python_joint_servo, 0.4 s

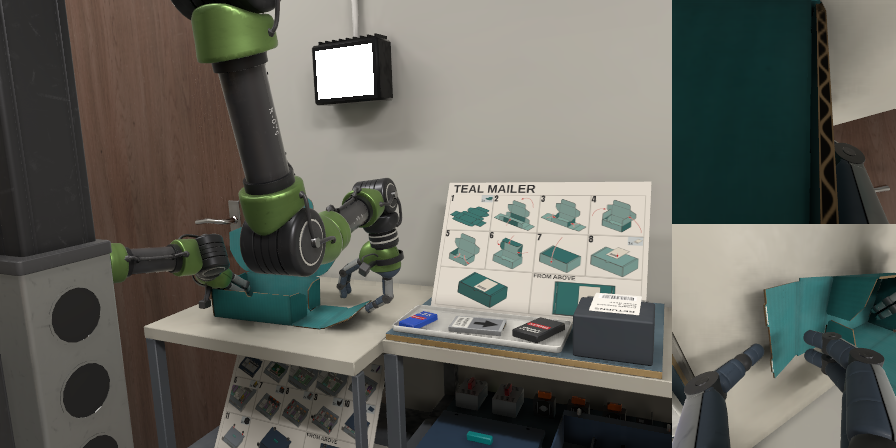R joints -3 8 92 -7 -92 -91, 540 -136 57, 9 55 -83, -12 83 54, 44, tips 0 -31 145, 12 30 146, -12 30 146. L joints -16 -9 92 -61 -65 -33, 552 209 29, 77 2 -63, -4 100 -1, 5, tips 0 13 144, 12 -9 145, -12 -9 145. Torso joints 744. Base. Camera -515 -710 418, 85 50 -16, 50 -87 -6
right.servo_j([-0.045, 0.136, 1.607, -0.117, -1.601, -1.584])
right.gripper.move(0.044)
right.move_thumb(0.000, -0.031, 0.145)
right.move_index(0.012, 0.030, 0.146)
right.move_middle(-0.012, 0.030, 0.146)
left.servo_j([-0.284, -0.159, 1.608, -1.066, -1.138, -0.582])
left.gripper.move(0.005)
left.move_thumb(0.000, 0.013, 0.144)
left.move_index(0.012, -0.009, 0.145)
left.move_middle(-0.012, -0.009, 0.145)
torso.move(0.744)
base.move(0.000, 0.000, 0.000)

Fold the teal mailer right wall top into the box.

right.servo_j([-0.104, 0.141, 1.542, -0.123, -1.546, -1.517])
right.move_middle(-0.012, 0.029, 0.146)
left.servo_j([-0.291, -0.160, 1.581, -1.104, -1.126, -0.519])
left.gripper.move(0.000)
left.move_thumb(0.000, 0.005, 0.141)
left.move_index(0.012, -0.004, 0.143)
left.move_middle(-0.012, -0.004, 0.143)
